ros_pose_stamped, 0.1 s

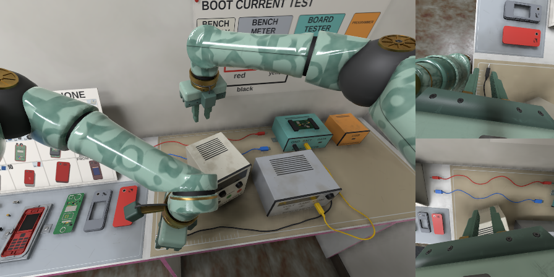R 582 -27 1023, 16 6 -99, 33 -94 0, 25. L 307 86 904, 3 41 -91, 100 -10 -1, 26. Base. Head -5 46. Camera 145 -7 1378, 69 -6 -72, -9 -100 0
right_pose: {position: {x: 0.5821, y: -0.0272, z: 1.0233}, orientation: {x: -0.982, y: -0.167, z: -0.084, w: 0.016}}
right_gripper: {position: 0.0247}
left_pose: {position: {x: 0.3069, y: 0.0864, z: 0.9038}, orientation: {x: -0.725, y: -0.656, z: -0.152, w: 0.144}}
left_gripper: {position: 0.0261}
base: {forward: 0.0000, left: 0.0000, turn_left: 0.000}
head: {pan: -0.089, tilt: 0.801}

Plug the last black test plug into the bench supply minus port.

right_pose: {position: {x: 0.5824, y: -0.0272, z: 1.0231}, orientation: {x: -0.982, y: -0.167, z: -0.084, w: 0.016}}
left_pose: {position: {x: 0.3177, y: 0.0866, z: 0.8731}, orientation: {x: -0.725, y: -0.656, z: -0.152, w: 0.143}}
left_gripper: {position: 0.0218}
base: {forward: 0.0000, left: 0.0001, turn_left: 0.000}
head: {pan: -0.091, tilt: 0.802}
